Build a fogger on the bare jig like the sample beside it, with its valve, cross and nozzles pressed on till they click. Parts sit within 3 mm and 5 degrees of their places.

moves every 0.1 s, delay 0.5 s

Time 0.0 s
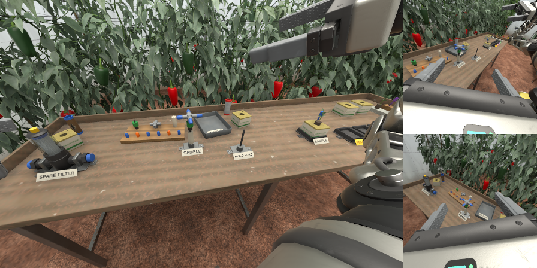C537 R534504324433529568559465573110e609545308 L437533287571521568568504427110e400583212 E470537

hold
E509501
E531503
E563507
E596510
E623513
E639515
E642515
E633514
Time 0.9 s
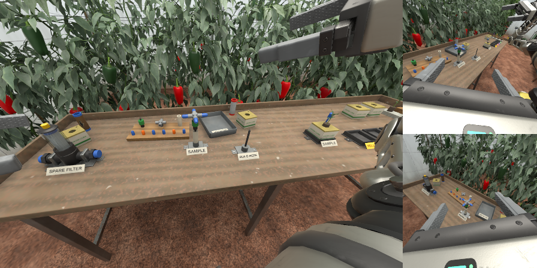C538 R544504320440529575566465566110e616545296 L443533294578521559560504420110e399582224 E476538

E611512
E579508
hold
hold
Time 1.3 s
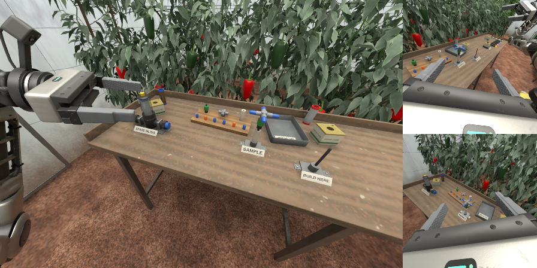C541 R586502287489529595591465521110e635544228 L487531318597521509509504400110e412581282 E508541

hold
hold
hold
hold
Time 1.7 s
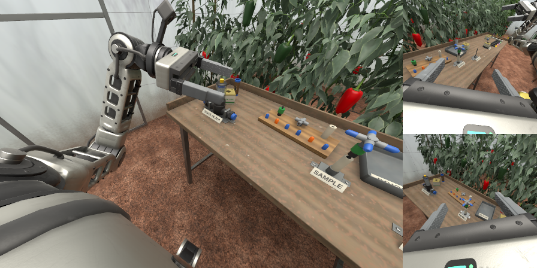C543 R601502251528529592592465483110e623543177 L523531319593521470468504405110e440580315 E532544

hold
L497500507499496502500
L494501515499491504500
L492502522499487507500
L490502527498485508500
L489502529497483509500
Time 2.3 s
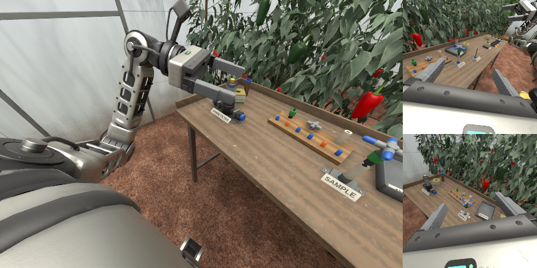C543 R602502250529529591592465482110e623543176 L524531319593521469468504405110e441580316 E532544

L489502529498483509500
L489502529498483509500
L489502529498483508500
L489502529498483508500
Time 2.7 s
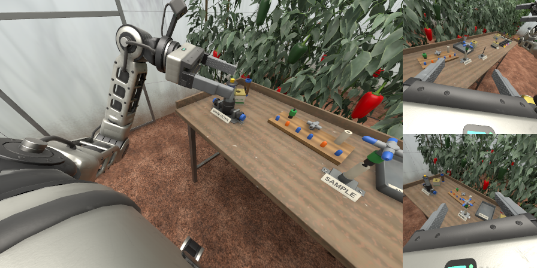C543 R602502250529529591592465482110e623543176 L521531327595529484484499401110e435576317 E532544

L489502529498483509500e493483506
L489502528498483509500e495483507
L488502528498483509500e496482507
L488501529498483509500
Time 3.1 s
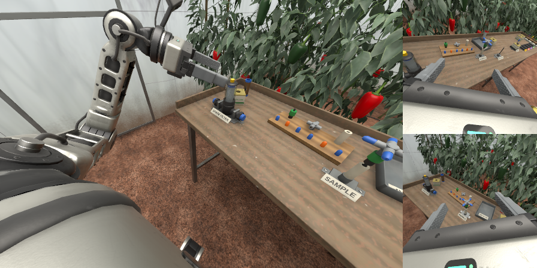C543 R602502250529529591592465482110e623543176 L516532342590542510513495401110e428569319 E532544

L488501529498483508500
L488501528498483508500
L489501527498484508500
L490501523498486507500
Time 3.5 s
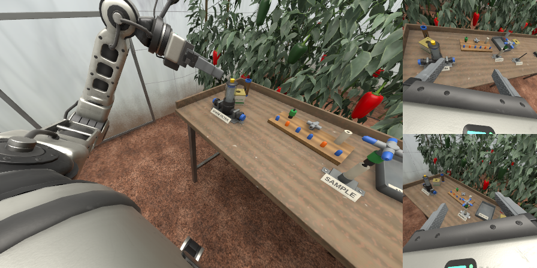C543 R602502250529529591592465482110e623543176 L510533354578554530538495408110e426561322 E532544

L493501517499489506500
L496500509
hold
L500500500500500500500
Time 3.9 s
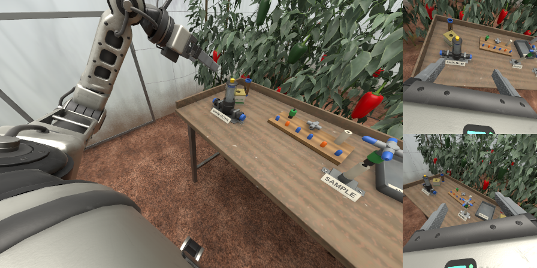C543 R602502250529529591592465482110e623543176 L505533366562564545560498420110e427554325 E532544

hold
L501499500
R500495500e500495500 L500495500e501496500
R500487500e500487500 L500487500e501488500
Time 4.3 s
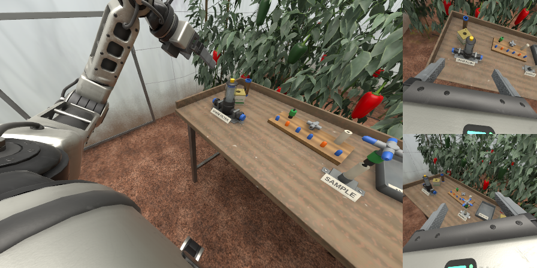C543 R602502250529529591592465482110e623543176 L504534369556567549566500425110e428551327 E532544

R500480500e500479499 L500479499e500480500
R500475500e499474497 L500475499e502477501
R500473500e499471496 L500473500e502476502
R500477500e500476498 L500477500e501478501
R500481500e500482501 L500482500e499481500
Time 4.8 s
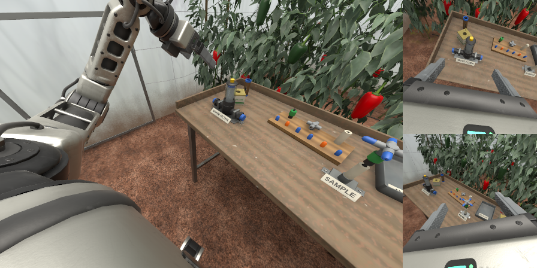C544 R602501250529529591592465482110e622542176 L504533369556567549566500425110e429550327 E532544

R500484500e501486503 L500485500e498483498
R500490500e501492506 L500490501e497487497
hold
hold
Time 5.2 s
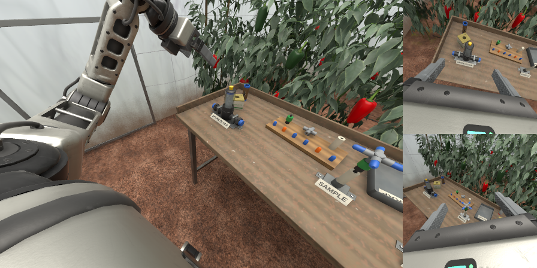C543 R602500250529529591592465482110e622540174 L504531369556567549566500424110e429550328 E532544

hold
L500499499
hold
B500500498
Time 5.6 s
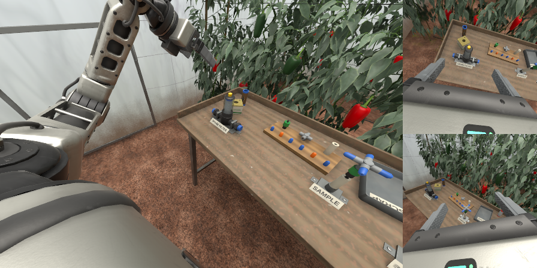C543 R602502250529529591592465482110e623544176 L504534369556567549566500425110e429552327 E532544

B500500494
B500500487
B500500479
B500500472
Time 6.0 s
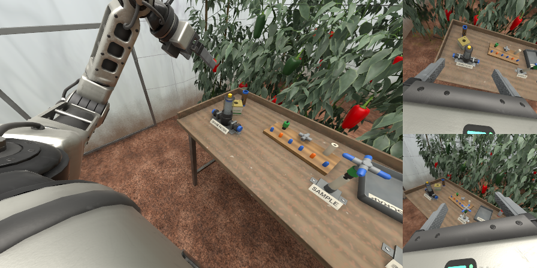C543 R602502250529529591592465482110e623543176 L504534369556567549566500424110e429552327 E532544

R500500499 L501500500 B500500465
B500500459
B500500453
L501499500 B500500447
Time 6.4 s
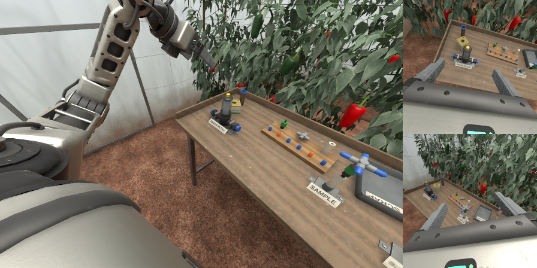C544 R602502250529529591592465482110e622543175 L504534369556567549566500424110e430552328 E532544

B500500441
B500500437
R501500499 B500500432
B500500428
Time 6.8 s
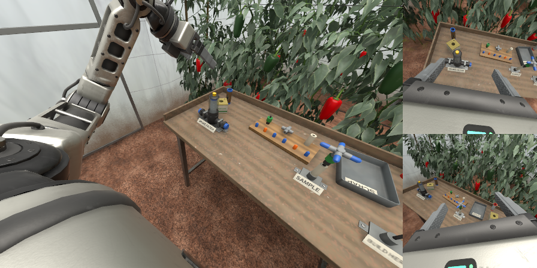C543 R602502249529529591592465482110e622543174 L504534369556567549566500424110e431552328 E532544

B500500424
B500500422
B500500419
B500500417
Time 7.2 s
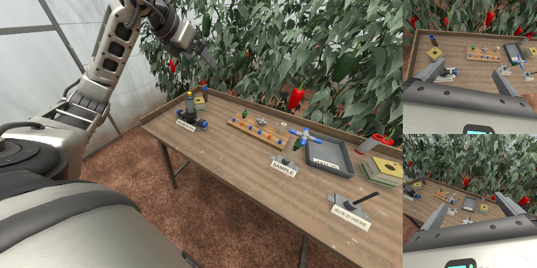C543 R602502249529529591592465482110e621544173 L504534369556567549566500424110e432552329 E532544

L501500500 B500500416
B500500416
B500500416
B500500416
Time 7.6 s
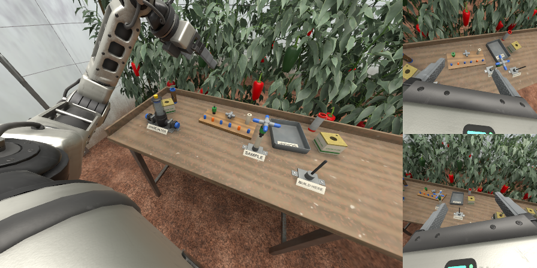C544 R602502249529529591592465482110e621544172 L504534369556567549566500424110e432552330 E532544

B500500417
B500500419
B500500422
B500500426
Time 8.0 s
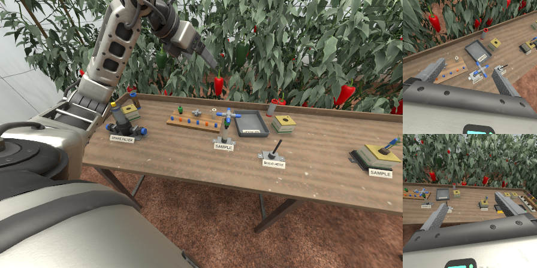C544 R602502249529529591592465482110e623544176 L505534369556567549566500424110e429552327 E532544

B500500429
L499500500 B500500433
B500500437
B500500443
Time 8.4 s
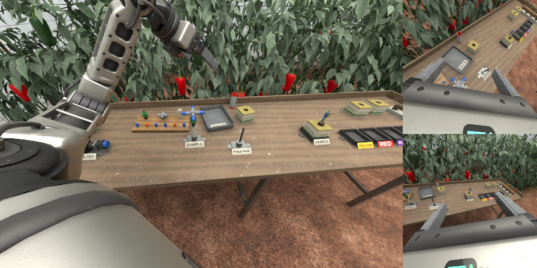C543 R602502249529529591592465482110e623544176 L505534369556567549566500425110e429552327 E532544

B500500448
B500500454
R500500501 L499500500 B500500460
B500500467
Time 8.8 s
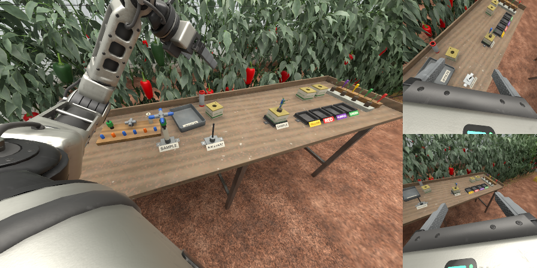C543 R602502249529529591592465482110e621544173 L504534369556567549566500425110e431552329 E532544

B500500474
B500500481
R499500501 L499500500 B500500488
B501500494
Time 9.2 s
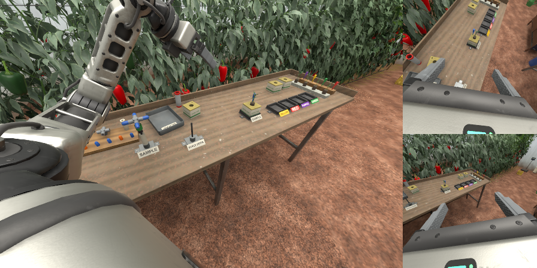C543 R602502249529529591592465482110e622544175 L504534369556567549566500425110e430552328 E532544

B508500499
L500500500 B522500500
B538500500
B549500500
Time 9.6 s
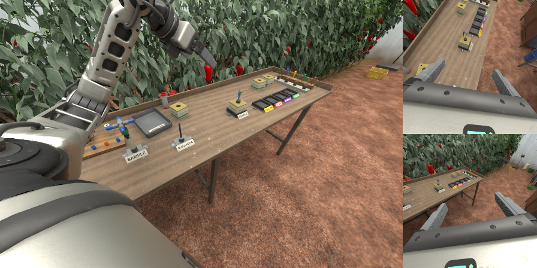C543 R602502250529529591592465482110e622543176 L504534369556567549566500425110e429552327 E532544

B554500500
B551500499
B542500499
B528500500
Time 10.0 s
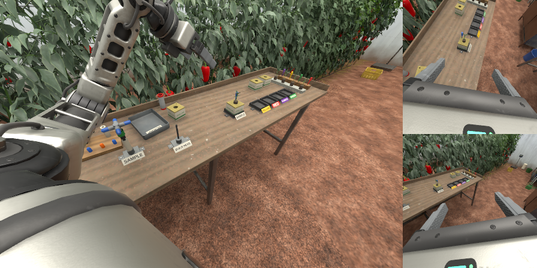C543 R602502250529529591592465482110e624543179 L504533369556567549566501424110e430552330 E532544

B512500501
B501500506
B497500516
B498500528
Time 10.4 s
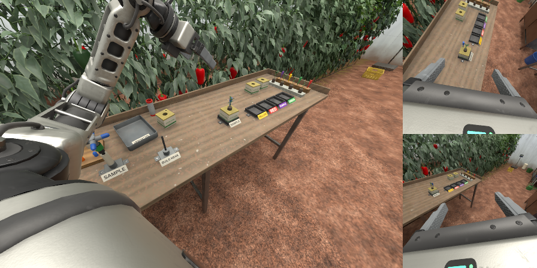C544 R602502250529529591592465482110e622543175 L504534369556567549566500425110e428552327 E532544

R500500502 L499501501 B500500540
B501500550
L499500500 B501500559
L499500500 B500500566
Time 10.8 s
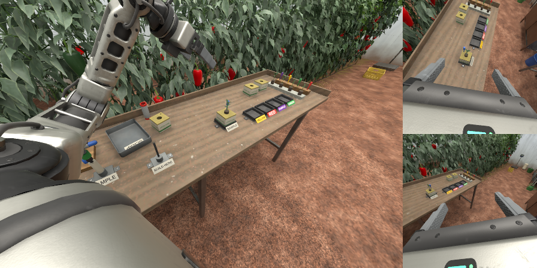C543 R602502250529529591592465482110e623543176 L504534369556567549566500424110e429552327 E532544

R500500501 B500500572
B500500576
B500500578
L500500500500499500500 B500500578
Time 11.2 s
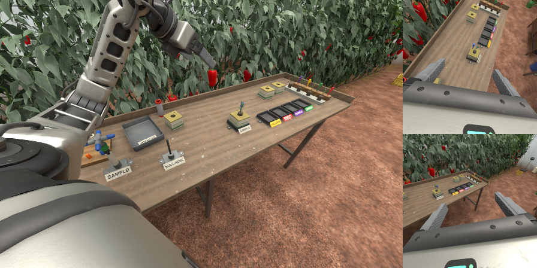C543 R602502250529529591592465482110e624543179 L504534369556567549566500425110e426552325 E532544

B500500576
B500500572
B500500567
B500500560
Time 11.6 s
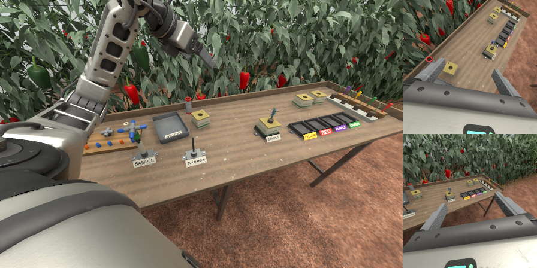C544 R602502250529529591592465482110e624543179 L503534369556567549566500424110e425552325 E532544

B500500552
R500500499 L501500500 B500500542
B500500531
L501500500 B500500519
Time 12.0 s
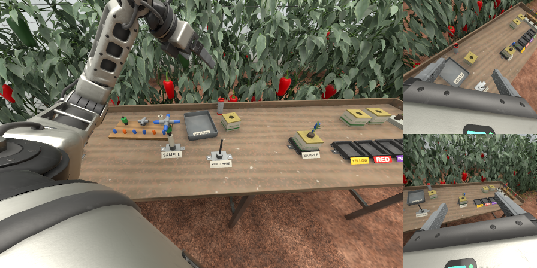C544 R602502250529529591592465482110e624543179 L503534369556567549566500425110e426552325 E532544

L501500500 B500500508
R500500499 L502500500500501500500
hold
hold
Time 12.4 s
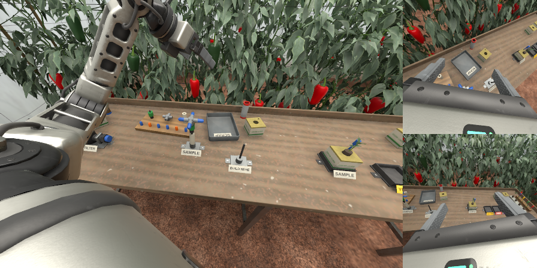C544 R602502250529529591592465482110e623543177 L503534369556567549566500425110e427552326 E532544

hold
L495502511499499500500
L489506523499498501500
L484516533499498502500
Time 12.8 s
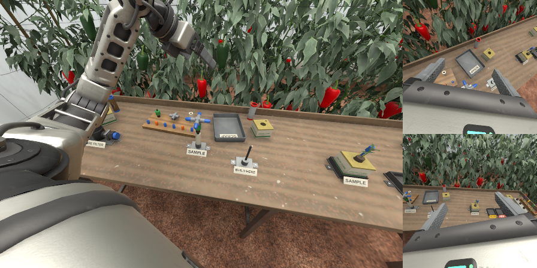C543 R602502250529529591592465482110e622543176 L504534369556567549566500424110e429552327 E532544

L483525536498497502500
L484534534498496502500
L486541528498496502500
L489546522498496502500
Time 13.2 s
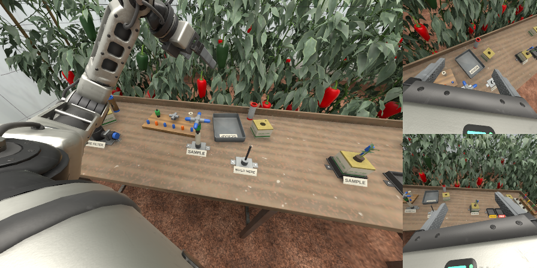C543 R602502250529529591592465482110e622543176 L503534372556567549566500425110e428552327 E532544

L491548518498497502460
L493549515498497503460
L494550512498496503460e499517491
L496551509498496502468
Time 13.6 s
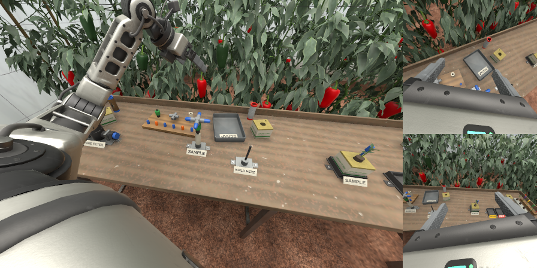C543 R602502250529529591592465482110e623543176 L495549388551571549570500429110e424555324 E532544

L497552508498496502500
L497551507498496502500
L498549505498497502500
L498541503499498502500
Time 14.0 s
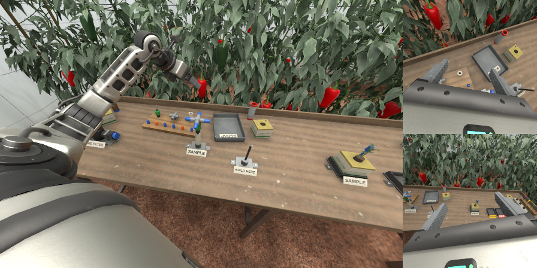C543 R602502250529529591592465482110e623543176 L492567394546574549573500432070e423561320 E532544

L498530502499498501500
L499516501
hold
L500500500
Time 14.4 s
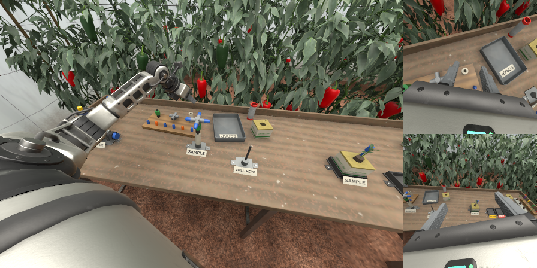C543 R602502250529529591592465482110e623543176 L491590398541577549577500436048e424568317 E532544

hold
hold
hold
hold
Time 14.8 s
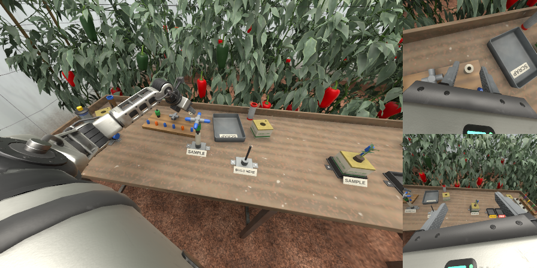C543 R602502250529529591592465482110e623543176 L490601398539578549578500437048e424571315 E532544

L502509501500500500492
L503519503500500500487
L503522503
L502517503
L501512501
L500509500
hold
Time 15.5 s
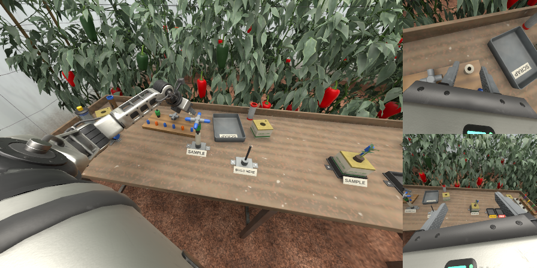C543 R602502250529529591592465482110e623543176 L491606399539578549578500437035e425572315 E532544

hold
hold
L500500500500500500465
hold
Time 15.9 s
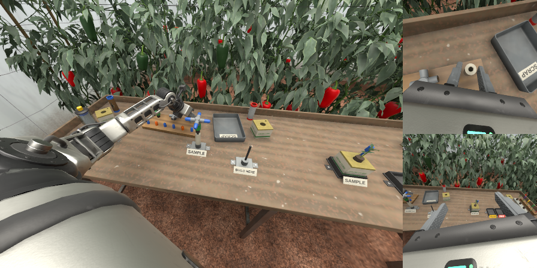C543 R602502250529529591592465482110e623543176 L491611400539578549578500437035e427574315 E532544

hold
hold
L500493500
L500481499
